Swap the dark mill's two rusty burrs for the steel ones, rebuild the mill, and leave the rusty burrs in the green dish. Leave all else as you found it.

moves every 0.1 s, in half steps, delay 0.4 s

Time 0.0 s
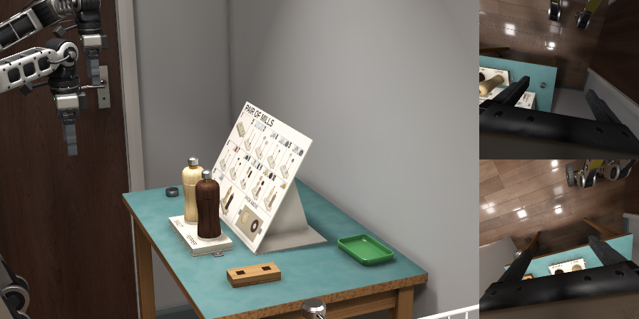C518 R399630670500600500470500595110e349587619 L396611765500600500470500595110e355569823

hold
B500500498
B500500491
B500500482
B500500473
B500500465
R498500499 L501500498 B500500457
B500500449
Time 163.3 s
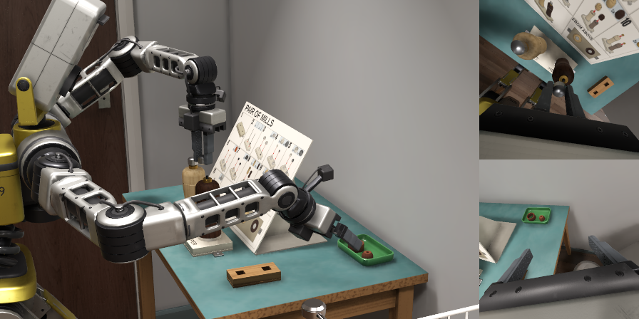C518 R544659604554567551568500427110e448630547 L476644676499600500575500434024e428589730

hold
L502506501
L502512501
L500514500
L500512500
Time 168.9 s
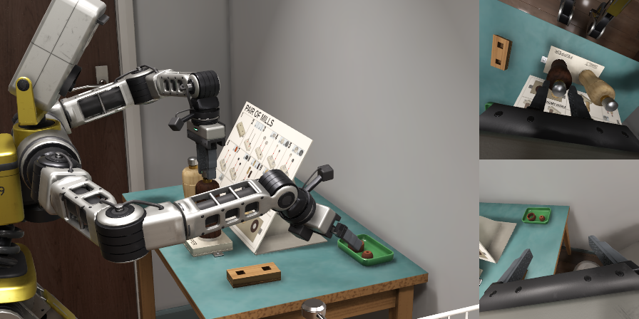C518 R544659604554567551569500427110e448630547 L477650676500600500444500583037e435608734

L500500500500394500500
L500500500500396500500
L500500500500396500500
L500500500500394500500
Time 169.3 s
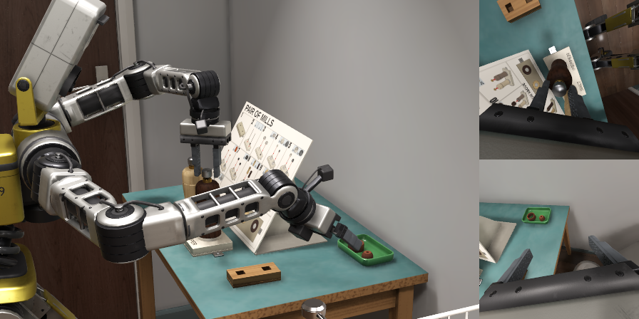C518 R544659604554567551569500427110e448630547 L477650676500600500400500507037e434604734

L500500500500394500500
L500500500500394500500
L500500500500394500500
L500500500500394500500
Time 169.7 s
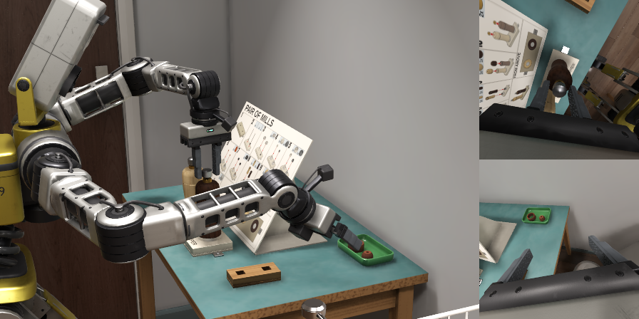C518 R544659604554567551569500427110e448630547 L477651676500600500425500434037e433601734

L500500500500394500500
L500500500500396500500e491474492
L500500500500396500500
L500500500500394500500
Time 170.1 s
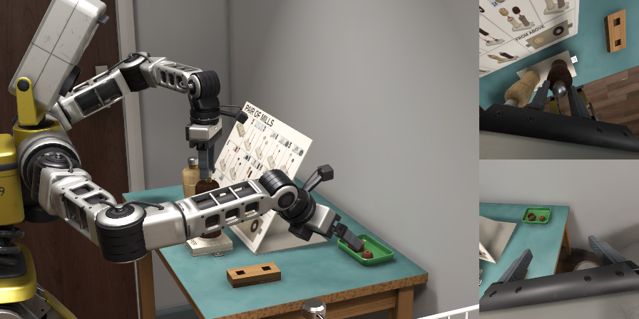C518 R544659604554567551569500427110e448630547 L477651676500600500495500400037e432598733

L500500500500394500500
L500498500500394500500
L498500499502394501500
L500500500500394500500
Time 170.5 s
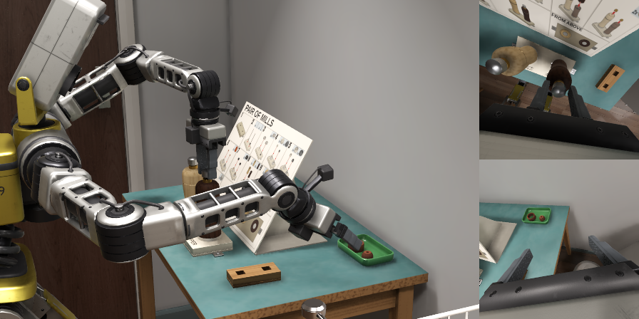C518 R544659604554567551569500427110e448630547 L477651676500600500560500420037e430594732

L500500500500402500500
L500500500500440500500
L500500500500478500500
hold
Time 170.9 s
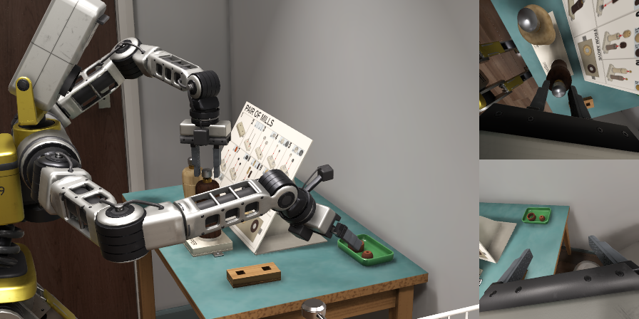C518 R544660604554567551569500427110e448630547 L477651676500600500600500497037e428588729

L500500500500500500477
hold
hold
hold
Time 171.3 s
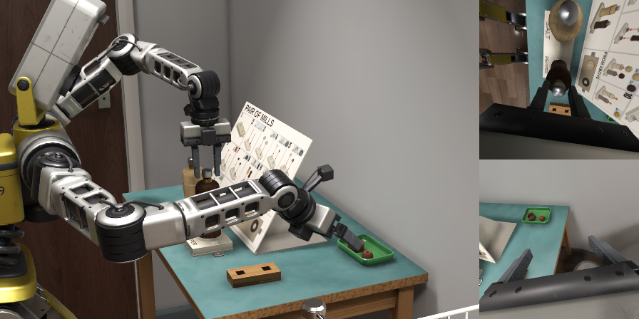C518 R544660604554567551569500427110e448630547 L477651676500600500597500525037e427586728

L502500501500508500500
L500500500500546500500
L500500500500586500500
L500500500500604500500
L500500500500608500500
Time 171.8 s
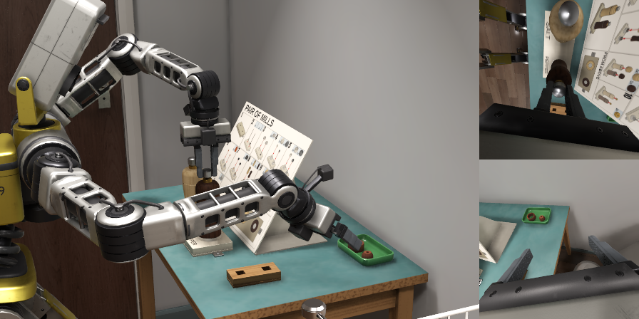C518 R544659604554567551569500427110e448630547 L476651676500600500597500524023e427586728

L500500500500608500500
L500500500500608500500
L500500500500608500500
L500500500500608500500e507516504
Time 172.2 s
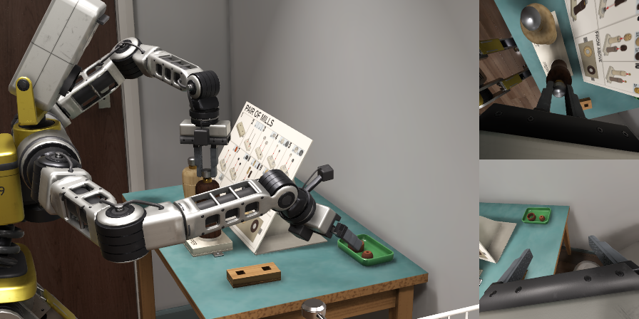C518 R544659604554567551569500427110e448630547 L476651676500600500596500472023e429590730

L502498501500608500500
L500498500500608500500
L500498500500608500500
L500498500500608500500
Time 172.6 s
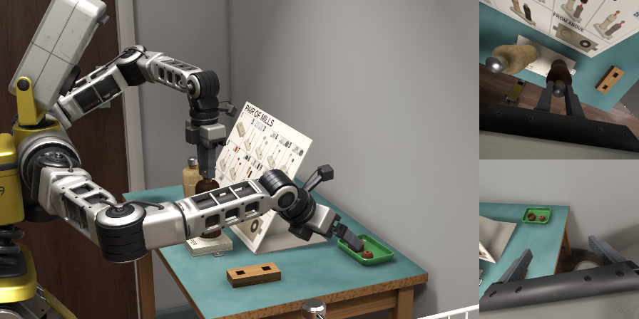C518 R544659604554567551569500427110e448630547 L476651676500600500536500407023e431596733

L500498500500608500500
L502498501501608498500
L502498501501608498500
L502498501500608500500
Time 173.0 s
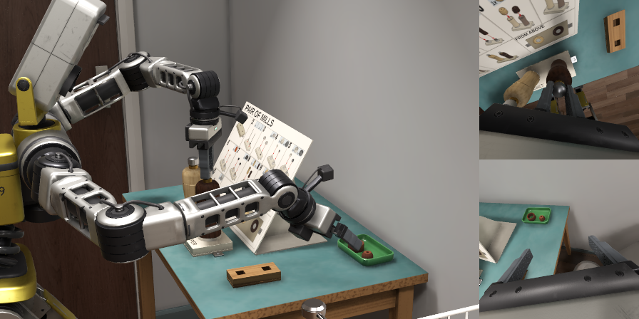C518 R544659604554567551569500427110e448630547 L477651676500600500457500410023e433600734

L502498501500608500500
L502498501501608498500
L502498501501608498500
L502498501500608500500e502508501
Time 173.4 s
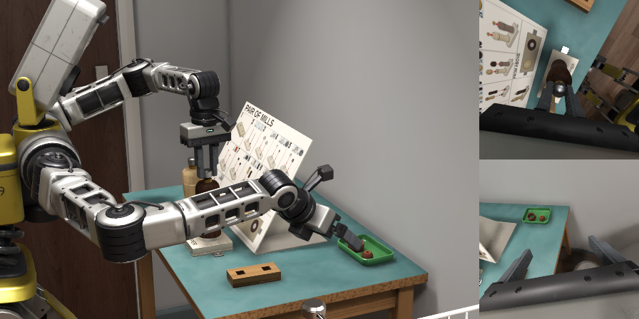C518 R544659604554567551569500427110e448630547 L476651676500600500405500470023e434604734

L502498501500608500500
L502498501498608499500
L502498501498608499500
L502498501501608498500
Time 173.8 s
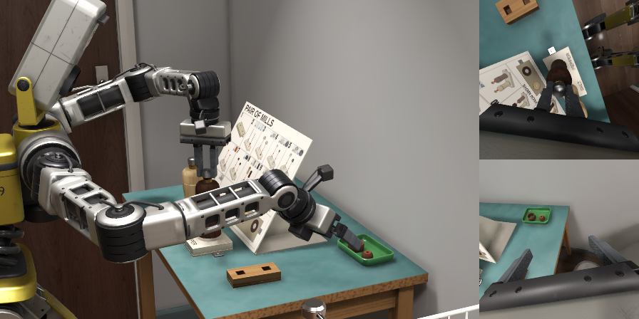C518 R544659604554567551569500427110e448630547 L476651676500600500413500549023e435607734

L502498501501608498500
L502498501500608500500
L502498501500608500500
L502498501498600499500
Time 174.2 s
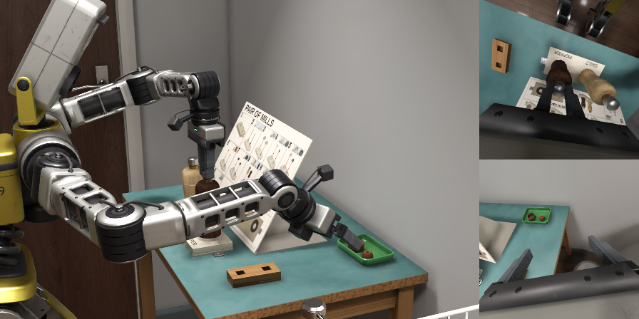C518 R544659604554567551569500427110e448630547 L476651676500600500475500597023e436610734

L502498501498562499500
L502498501500522500500
hold
hold
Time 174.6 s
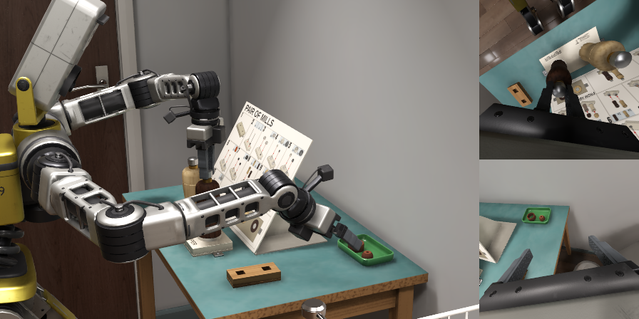C518 R544659604554567551569500427110e448630547 L476651676500600500553500585023e436612734

L500500500500500500500
hold
hold
hold
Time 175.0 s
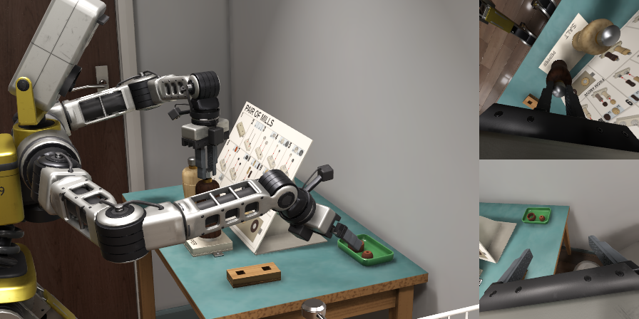C518 R544659604554567551569500427110e448630547 L476651676500600500568500573023e437612734

L500500500500500500513
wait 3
L500500500500496500500
L500500500500462500500
L500498500500420500500
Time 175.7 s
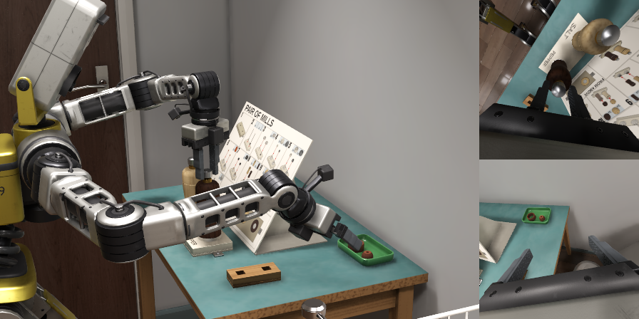C518 R544659604554567551569500427110e448630547 L476651676500600500568500573036e437612734

L501498498500398500500
L503498499500392500500
L500500500500392500500
L500500500500392500500
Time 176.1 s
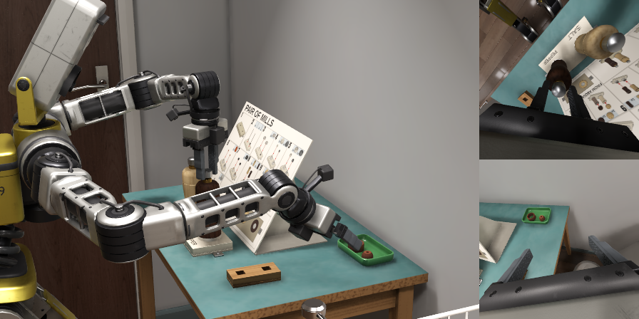C518 R544660604554567551569500427110e448630547 L476651676500600500544500590036e436611734

L500500500500392500500
L500500500500392500500
L500500500500392500500
L500500500500392500500
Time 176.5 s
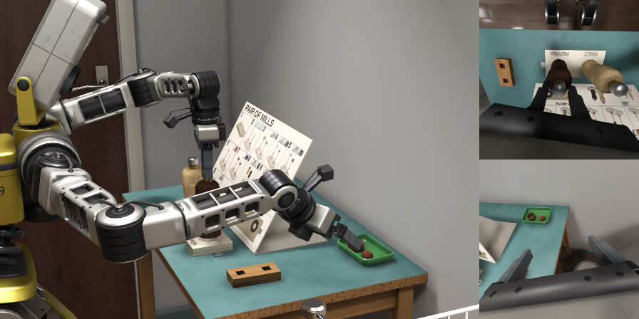C518 R544659604554567551569500427110e448630547 L477651676500600500465500594036e436610734

L500500500500392500500
L500500500500392500500
L500500500500392500500
L500500500500392500500e493480500
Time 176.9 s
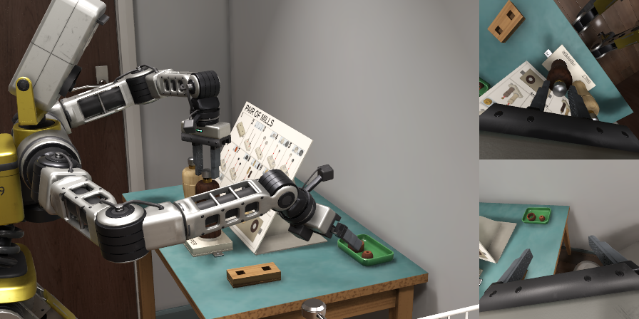C518 R544659604554567551569500427110e448630547 L477651676500600500408500539036e435607734

L500500500500392500500
L500498500500392500500
L500500500500392500500
L500500500500392500500
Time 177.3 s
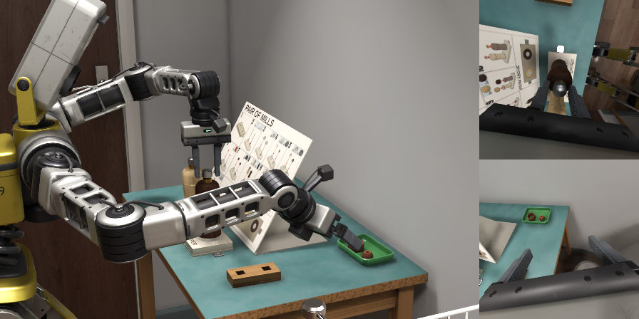C518 R544660604554567551569500427110e448630547 L477651676500600500409500459036e434604734

L500500500500392500500
L500500500500392500500
L500500500500392500500
L500498500500392500500
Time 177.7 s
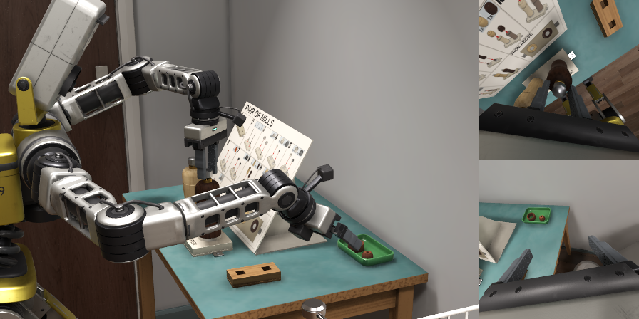C518 R544659604554567551569500427110e448630547 L477651676500600500467500406036e433601734

L500500500500392500500
L500500500500392500500e489474491
L500500500500392500500
L500498500500392500500
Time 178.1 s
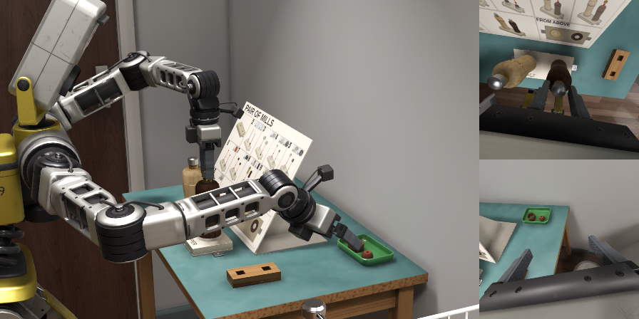C518 R544659604554567551569500427110e448630547 L477650676500600500546500411036e432597733

L500500500499392502500
L500500500500396500500
L500500500500430500500
L498500499500472500500
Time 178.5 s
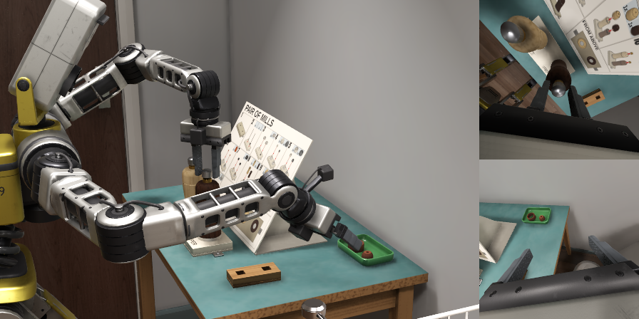C518 R544659604554567551569500427110e448630547 L477650676500600500596500473036e429592731

hold
L500500500500500500477
hold
hold
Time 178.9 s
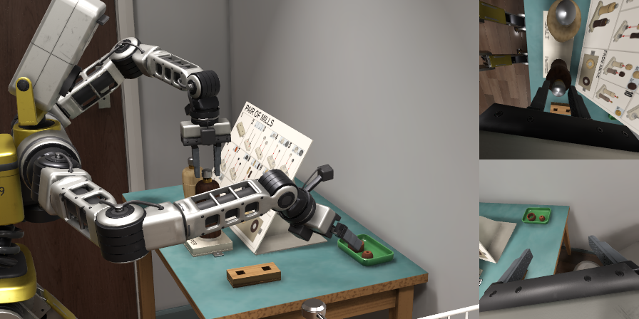C518 R544659604554567551569500427110e448630547 L477650676500600500597500525036e428589729

hold
L502500501500504500500
L502500501500536500500
L502500501500578500500
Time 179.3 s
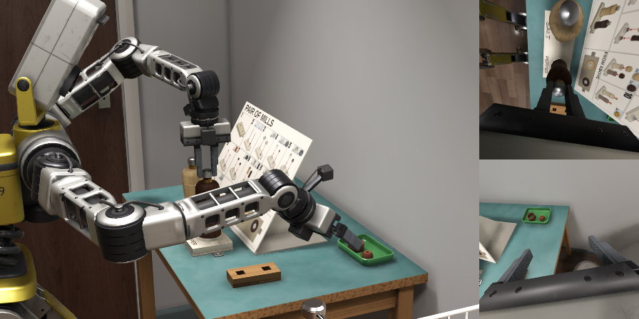C518 R544659604554567551569500427110e448630547 L476650676500600500597500525023e428589729

L502500501500602500500
L502500501500608500500
L502500501500608500500
L502500501500608500500
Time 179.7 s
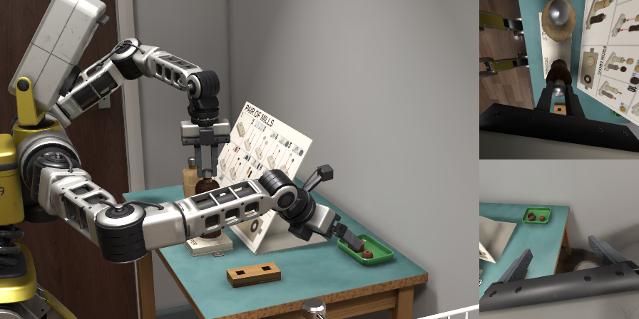C518 R544659604554567551569500427110e448630547 L476650676500600500600500496023e429591730

L502500501500608500500
L502500501500608500500
L502500501501608498500
L502500501501608498500
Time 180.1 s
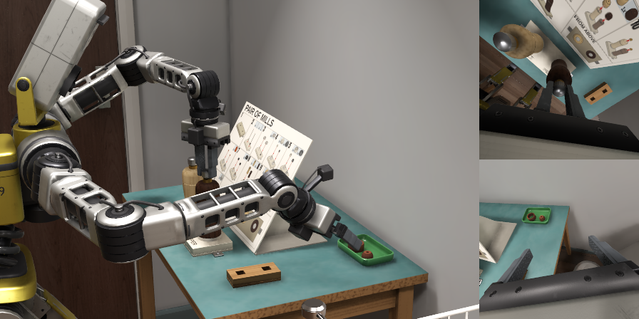C518 R544659604554567551569500427110e448630547 L476651676500600500566500425023e431596733

L502500501500608500500
L502500501500608500500
L502500501501608498500e504510500
L502500501501608498500
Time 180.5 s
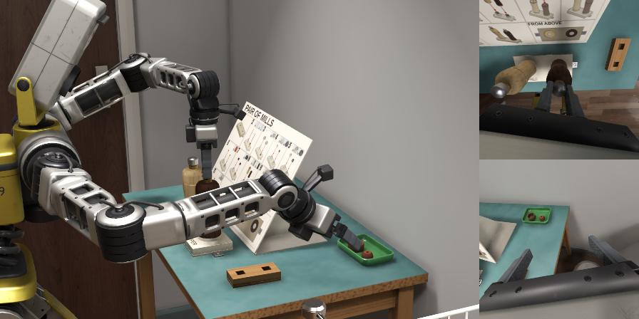C518 R544659604554567551569500427110e448630547 L476651676500600500490500400023e433600734

L502500501501608498500
L502500501501608498500
L502500501500608500500
L502500501500608500500
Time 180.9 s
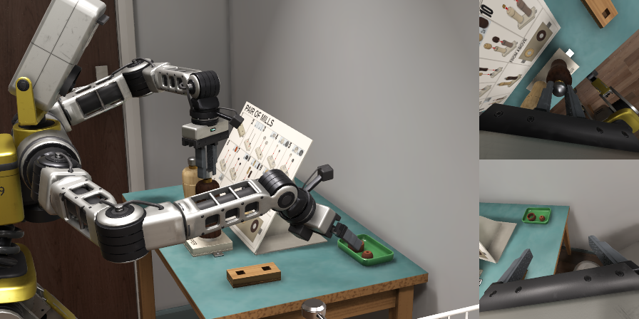C518 R544659604554567551569500427110e448630547 L476651676500600500428500431023e434603734

L500500500499608497500
L500500500498608499500
L503500499500608500500
L500500500500610500500
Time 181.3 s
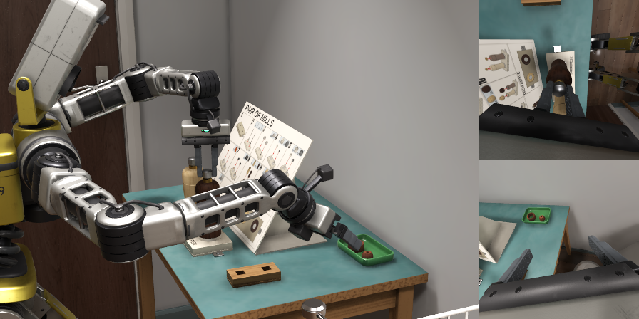C518 R544659604554567551569500427110e448630547 L476651676499600500401499515023e435607734

L500498500498608499500
L500498500498608499500
L500498500500608500500
L500498500500608500500
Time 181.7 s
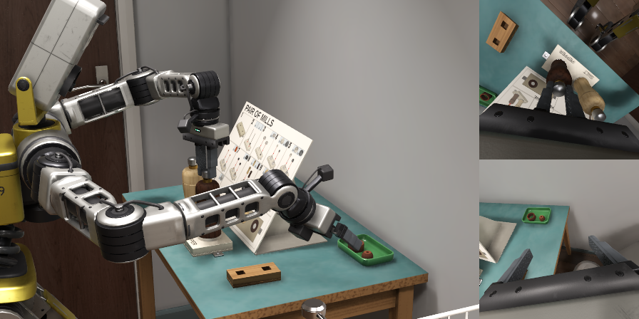C518 R544659604554567551569500427110e448630547 L476651676500600500444500583023e436610734

L500498500500608500500
L500498500500606500500
L500498500500572500500
L500498500500528500500
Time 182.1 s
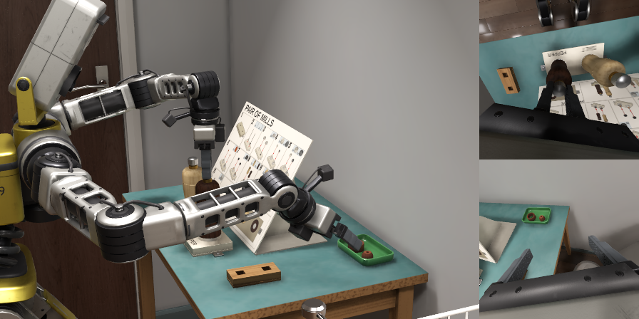C518 R544659604554567551569500427110e448630547 L476651676500600500521500598023e436612734

L500498500500506500500
hold
L502498501500500500514
hold
